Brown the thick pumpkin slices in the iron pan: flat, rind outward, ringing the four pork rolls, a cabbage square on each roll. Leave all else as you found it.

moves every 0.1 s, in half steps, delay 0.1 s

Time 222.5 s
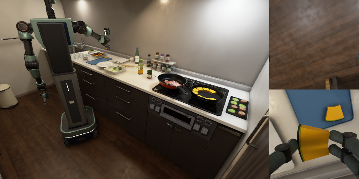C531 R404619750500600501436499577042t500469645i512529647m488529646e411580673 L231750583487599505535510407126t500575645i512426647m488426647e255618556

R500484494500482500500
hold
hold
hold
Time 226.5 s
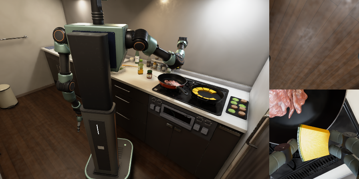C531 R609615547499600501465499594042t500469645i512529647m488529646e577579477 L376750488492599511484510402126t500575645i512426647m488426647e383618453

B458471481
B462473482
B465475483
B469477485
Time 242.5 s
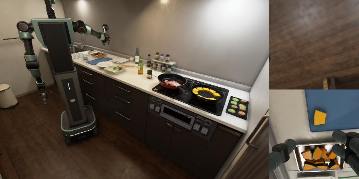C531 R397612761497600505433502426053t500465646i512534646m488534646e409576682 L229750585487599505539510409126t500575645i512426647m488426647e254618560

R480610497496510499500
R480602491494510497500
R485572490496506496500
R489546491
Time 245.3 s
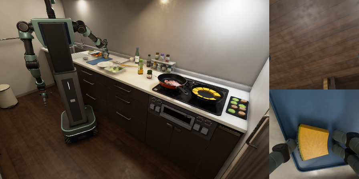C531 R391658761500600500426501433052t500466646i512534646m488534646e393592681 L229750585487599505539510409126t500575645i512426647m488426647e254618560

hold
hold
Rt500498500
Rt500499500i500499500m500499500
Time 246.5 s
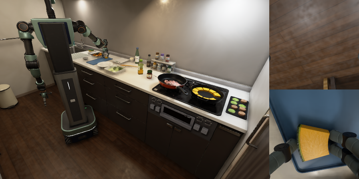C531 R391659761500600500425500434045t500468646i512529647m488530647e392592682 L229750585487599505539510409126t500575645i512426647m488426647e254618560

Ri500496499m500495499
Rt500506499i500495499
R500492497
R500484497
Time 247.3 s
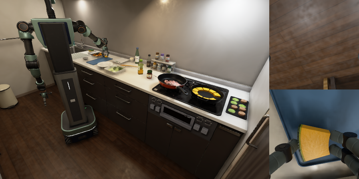C531 R391653761500600500425500434043t500470645i512529646m488529646e395591681 L229750585487599505539510409126t500575645i512426647m488426647e254618560

R503394506500558503500
R504384501499572501500
R510384496500576500500
R514394492499574499500
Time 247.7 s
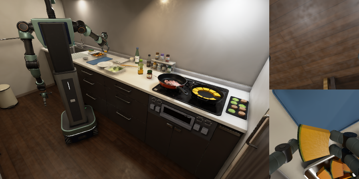C531 R392632762499600501405499470043t500470645i512529646m488529646e400584684 L229750585487599505539510409126t500575645i512426647m488426647e254618560

R518428490497556500500
R520462495499538499500
R514486497499520499500
hold
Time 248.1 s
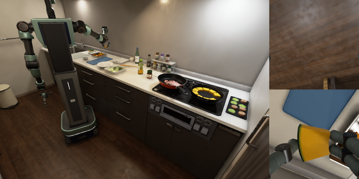C531 R396616761500600500401500513043t500470645i512529646m488529646e404578685 L229750585487599505539510409126t500575645i512426647m488426647e254618560

hold
hold
hold
hold
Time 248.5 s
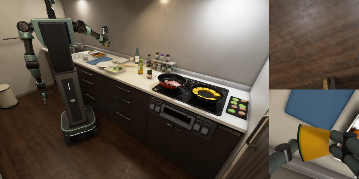C531 R397615762500600500401500516043t500470645i512529646m488529646e404578685 L229750585487599505539510409126t500575645i512426647m488426647e254618560

hold
R499498496
hold
R499496496
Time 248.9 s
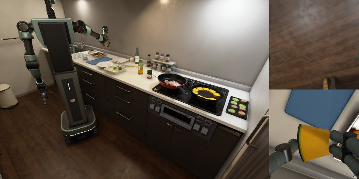C531 R397615761500600500401500516043t500470645i512529646m488529646e404578685 L229750585487599505539510409126t500575645i512426647m488426647e254618560

hold
hold
hold
hold
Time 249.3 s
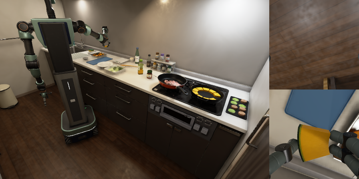C531 R397615761500600500401500516043t500470645i512529646m488529646e404578685 L229750585487599505539510409126t500575645i512426647m488426647e254618560

B497498499
B493496498
B490495498
R503496494 B486493497
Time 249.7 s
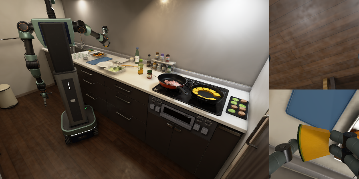C531 R398615760500600500401500516043t500470645i512529646m488529646e406578684 L230751585487599505539509408126t500575645i512426647m488426647e255618559

B483491495
B479488494
B476487494
B472485493
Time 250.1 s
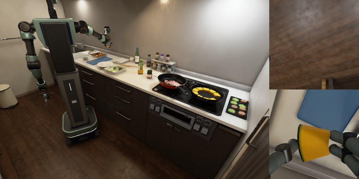C531 R407615754500600500402500517043t500470645i512529646m488529646e414578678 L236750581487599505538509408126t500575645i512426647m488426647e261618555

B468483492
B466481491
B463480490
B459479489
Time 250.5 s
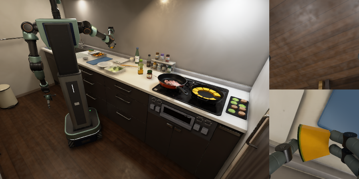C531 R423615743500600500402500520043t500470645i512529646m488529646e428578666 L249750574487599505536510407126t500575645i512426647m488426647e273618547

B456477489
B455476488
B451474487
B450473487
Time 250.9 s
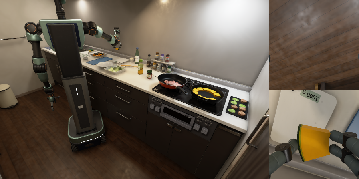C531 R446615726500600500403500523043t500470645i512529646m488529646e448578649 L265750563488599506532509406126t500575645i512426647m488426647e288618535

B447472486
B445471486
B442469485
B441468485
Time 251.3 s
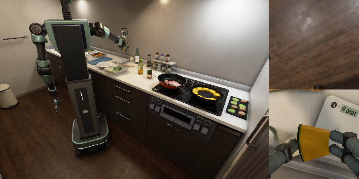C531 R473615705500600499404500527043t500470645i512529646m488529646e472578628 L285750549488599506528509405126t500575645i512426647m488426647e307618521

B438467484
B437467483
B437467483
B435466483
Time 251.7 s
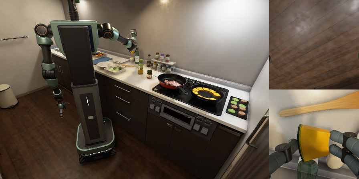C531 R502615678500600500405500532043t500470645i512529646m488529646e497578602 L308750532488599507524510403126t500575645i512426647m488426647e328618503

B435466483
B434465483
B433465483
B434465483
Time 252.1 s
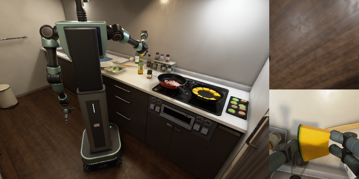C531 R533615649500600500407500537043t500470645i512529646m488529646e524578572 L331750513489599507519509402126t500575645i512426647m488426647e350618483

B433465482
B434465482
B434465483
B437466484
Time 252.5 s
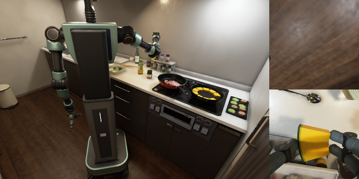C531 R562615616500600500409500542043t500470645i512529646m488529646e549578541 L353750492489599508513509401126t500575645i512426647m488426647e370618461

B437467484
B438468484
B438468484
B441469484
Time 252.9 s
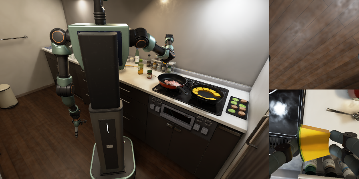C531 R589615585500600500411500546043t500470645i512529646m488529646e572578510 L374750471489599509508509401126t500575645i512426647m488426647e389618439

B442469484
B444470485
B447472486
B449473487
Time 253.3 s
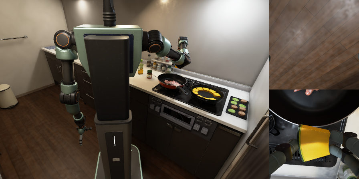C531 R612615553500600500414500551043t500470645i512529646m488529646e591578480 L391750450490599509503510401126t500575645i512426647m488426647e405618417

B450473487
B453475488
B456477488
B457477489
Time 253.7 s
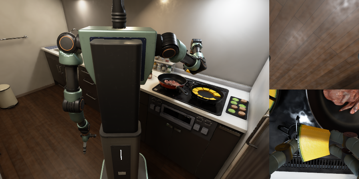C531 R630615526500600500416500554043t500470645i512529646m488529646e606578454 L406750432490599510499510400126t500575645i512426647m488426647e418618399

B461479490
B465481491
B467482491
B471484492
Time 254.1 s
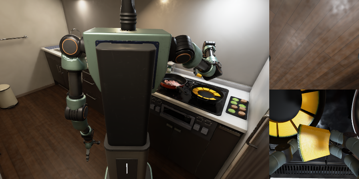C531 R644615504500600500418500557043t500470645i512529646m488529646e618578433 L417750417490599510496510401126t500575645i512426647m488426647e428618384

B474486493
B477488494
B480490495
B484492496
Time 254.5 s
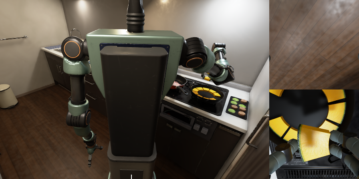C531 R653615489500600500419500558043t500470645i512529646m488529646e625578418 L424750407491599510494510401126t500575645i512426647m488426647e435618373

B488493497
B492495498
B496497499
hold
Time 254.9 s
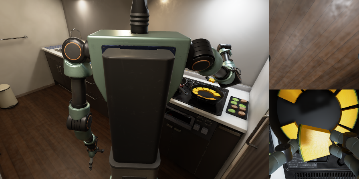C531 R657615482500600500419500559043t500470645i512529646m488529646e629578411 L427750402491599510493510401126t500575645i512426647m488426647e438618368

hold
hold
hold
hold
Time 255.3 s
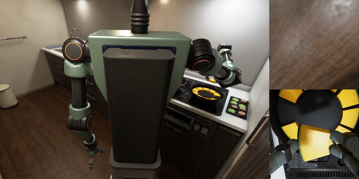C531 R657615482500600500419500559043t500470645i512529646m488529646e629578411 L427750402491599510493509401126t500575645i512426647m488426647e438618368

hold
hold
hold
hold
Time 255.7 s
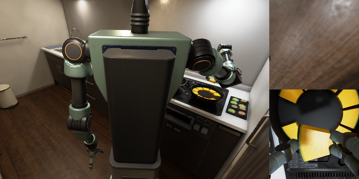C531 R657615482500600500419500559043t500470645i512529646m488529646e629578411 L427750402491599510493510401126t500575645i512426647m488426647e438618368

R502512487497504497500
R507530473492510491500
R515552455487516484500
R518566444486518480500
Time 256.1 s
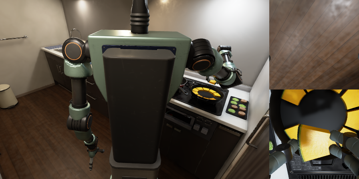C531 R658619479503600497422504562043t500470645i512529646m488529646e629579409 L427750402491599510493510401126t500575645i512426647m488426647e438618368

R516556448487512484500
R509532463492506489500
R503516480
R499502493499500499500
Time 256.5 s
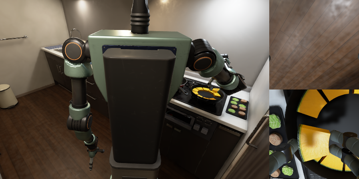C531 R662631469514598487429519568043t500470645i512529646m488529646e630583401 L427750402491599510493510401126t500575645i512426647m488426647e438618368

R499496499
hold
hold
hold
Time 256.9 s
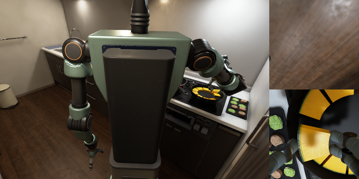C531 R662631468514598486429520568043t500470645i512529646m488529646e630583401 L427750402491599510493509401126t500575645i512426647m488426647e438618368

hold
R501510496
R503526494
R504534493500502500500
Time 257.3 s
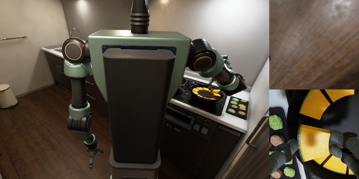C531 R663632468514598486429520568043t500470645i512529646m488529646e630583401 L427750402491599510493510401126t500575645i512426647m488426647e438618368

R504536493
R501536496
R499530496
R497520497
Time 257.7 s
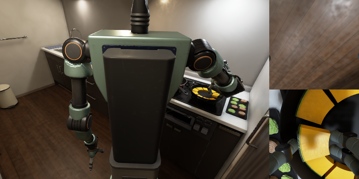C531 R664641467514598486430520568043t500470645i512529646m488529646e628586401 L427750402491599510493510401126t500575645i512426647m488426647e438618368

R497510497t500504499i500496499m500496499
R499502499t500501500i500499500m500499500
Rt500499500i500501500m500501500
Rt500498500i500502500m500502500
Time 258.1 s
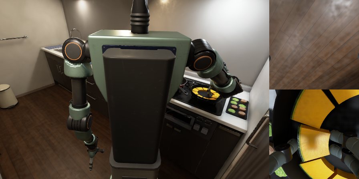C531 R664644467514598486430520568043t500469645i512529646m488529646e627587401 L427750402491599510493510401126t500575645i512426647m488426647e438618368

Rt500498500i500503500m500503500
Ri500502500m500502500
R499496499499500499500
R500494497493500493500
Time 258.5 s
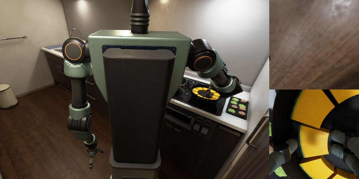C531 R664644467514598486430520568048t500467645i512532646m488532646e627587401 L427750402491599510493509401126t500575645i512426647m488426647e438618368

R500490494487500487500t500501500
R500492494487500487500t500504500i500497500m500497500
R501494496493500490500t500503500
R501498493i500498500m500498500
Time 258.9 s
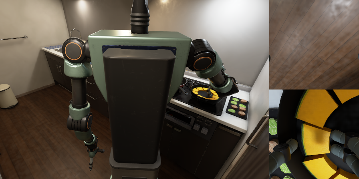C531 R664643467521596479432529567047t500468645i512532646m488532646e624589404 L427750402491599510493509401126t500575645i512426647m488426647e438618368

R503498492t500505499i500496499m500496499
R503500494t500501500i500499500m500499500
R501500496t500503500i500497500m500497500
hold
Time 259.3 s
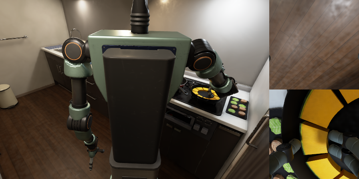C531 R665643466523595478432532566039t500472645i512528646m488528646e624589404 L427750402491599510493510401126t500575645i512426647m488426647e438618368

Rt500502500i500499500m500499500
Rt500506499i500496500m500496500
Rt500501500i500499500m500499500
Rt500504499i500497499m500497499
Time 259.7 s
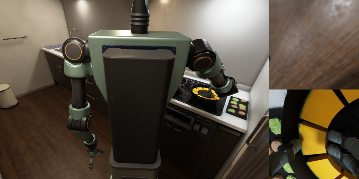C531 R666644466523595478432532566035t500475645i512527646m488527646e624589404 L427750402491599510493510401126t500575645i512426647m488426647e438618368

Rt500497500i500500501m500500501
Rt500497501i500500501m500500501
hold
hold
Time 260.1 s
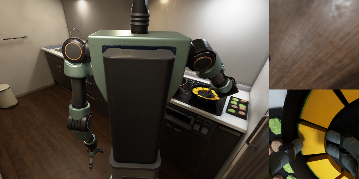C531 R666644466523595478432532566034t500475645i512526647m488526647e624589404 L427750402491599510493510401126t500575645i512426647m488426647e438618368

hold
hold
hold
hold
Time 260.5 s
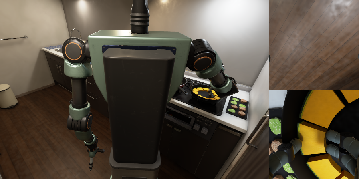C531 R666644466523595478432532566035t500473646i512526647m488526647e624589404 L427750402491599510493510401126t500575645i512426647m488426647e438618368

hold
hold
hold
hold
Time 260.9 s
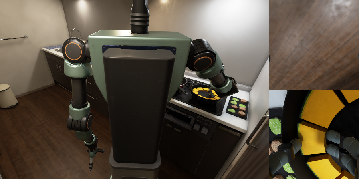C531 R666644466523595478432532566035t500473646i512526647m488526647e624589404 L427750402491599510493510401126t500575645i512426647m488426647e438618368

hold
hold
hold
hold
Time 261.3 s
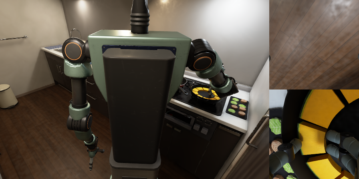C531 R666644466523595478432532566035t500473646i512525647m488526647e624589404 L427750402491599510493510401126t500575645i512426647m488426647e438618368

hold
hold
hold
hold
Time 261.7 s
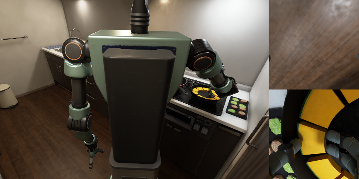C531 R666644466523595478432532566035t500473646i512525647m488526647e624589404 L427750402491599510493510401126t500575645i512426647m488426647e438618368

hold
hold
hold
hold
